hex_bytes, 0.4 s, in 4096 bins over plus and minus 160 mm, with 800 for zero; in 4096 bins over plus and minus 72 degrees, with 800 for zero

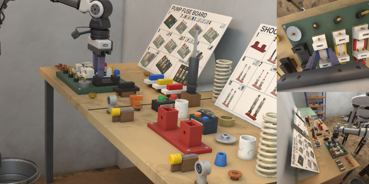R -121 390 1594, 0 100 0, -43 0 90, 35. Base. Camera 1208, 2 28 96, 100 -6 0

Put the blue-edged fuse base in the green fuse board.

7E67EB874800800800FFF800800800
